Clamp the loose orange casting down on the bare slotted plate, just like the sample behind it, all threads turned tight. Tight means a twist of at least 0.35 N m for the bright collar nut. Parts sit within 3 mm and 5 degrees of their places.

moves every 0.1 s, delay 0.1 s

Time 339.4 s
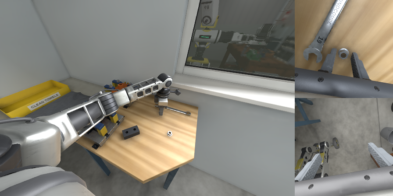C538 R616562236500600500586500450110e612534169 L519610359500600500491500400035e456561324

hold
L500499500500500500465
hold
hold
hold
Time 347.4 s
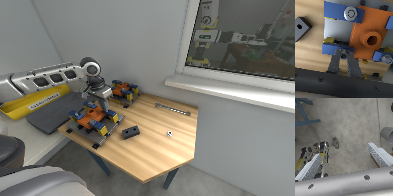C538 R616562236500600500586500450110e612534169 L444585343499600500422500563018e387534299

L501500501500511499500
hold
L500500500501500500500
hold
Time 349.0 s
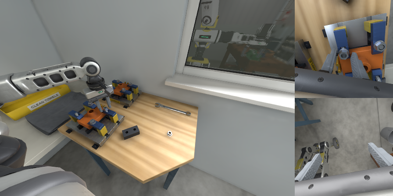C538 R616562236500600500587500450110e612534169 L444585343500600500439500421034e387535299

L500500500500444500500
L500500500500444500500
L500500500500444500500
L500500500500444500500
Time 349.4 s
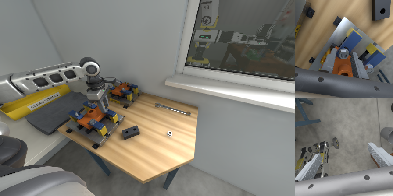C538 R616562236500600500587500450110e612534169 L444585343500600500518500402034e387535298

L500500500500444500500
L500500500500444500500
L500500500500444500500
L500500500500444500500
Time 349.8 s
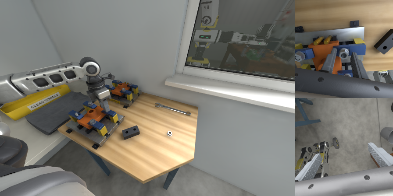C538 R616562236500600500587500450110e612534169 L444585343500600500585500447034e387535298

L500500500500444500500
L500500500500444500500
L500500500500444500500e500498501
L500500500500444499500
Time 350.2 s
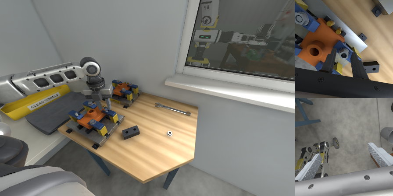C538 R616562236500600500587500450110e612534169 L444585343499600500596500527034e387535299

L500500500500444499500
L500501500500444500500
L500500500500447500500
L500500500500462500500
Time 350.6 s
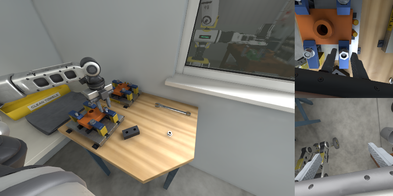C538 R616562236500600500587500450110e612534169 L444585343500600500546500589034e387535299

L500500500500478500466
L500500500500489500500
L500500500500499500500
L500500500500521500500
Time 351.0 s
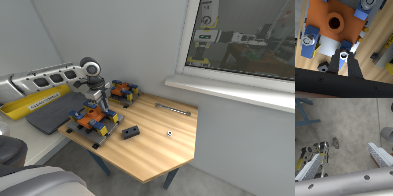C538 R616562236500600500587500450110e612534169 L444585343500600500527500596018e387535299

L500500500500542500500
L501500500500552500500
L501500500500555500500
L500500500500555500500
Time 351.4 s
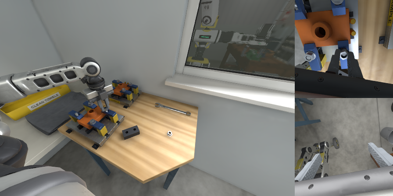C538 R616562236500600500586500450110e612534169 L444585343500600500583500556018e387535299

L500500500500554500500
L500499500500554500500
L500499500500555500500
L500499500500555500500
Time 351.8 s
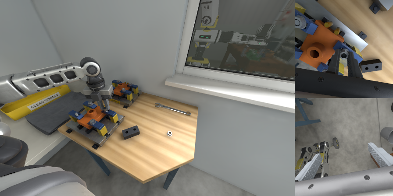C538 R616562236500600500586500450110e612534169 L444585343500600500598500478018e387535298

L500499500500554500500
L500499500500554500500
L500500500500554500500e500497501
L500500500500554500500
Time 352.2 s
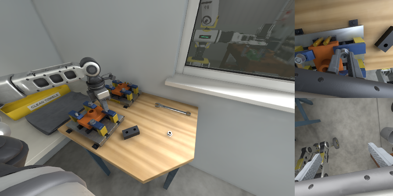C538 R616562236500600500587500450110e612534169 L444585343500600500552500415018e387535298

L500499500500555500500
L500499500500555500500
L500499500500554500500
L500499500500554500500
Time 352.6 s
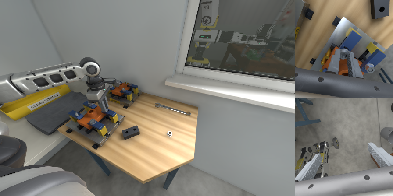C538 R616562236500600500587500450110e612534169 L444585343500600500474500403018e387535298

L500499500500555500500
L500499500500555500500
L500499500500554500500
L500499500500554500500
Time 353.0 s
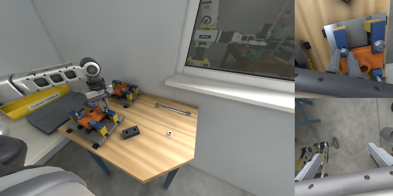C538 R616562236500600500587500450110e612534169 L444586343500600500412500452018e387535299

L500499500500554500500
L501499500500554500500
L500499500500555500500
L500499500500555500500
